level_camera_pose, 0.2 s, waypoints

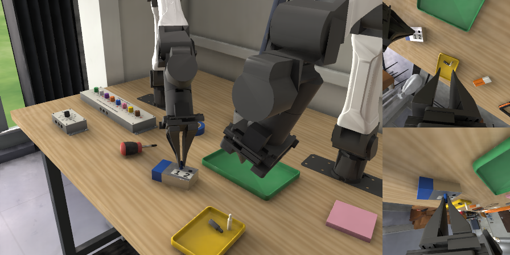R -15 404 623, 9 81 -57, 99 -1 15, 7. L 108 311 481, -31 93 17, 75 35 -55, 26. Camera 445, 1 46 89, 100 -2 0
R496601406509581443599499515007 L527578370469593517575535445026

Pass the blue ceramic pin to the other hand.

R497602406510582443599499516030 L527578370469593517575535444026
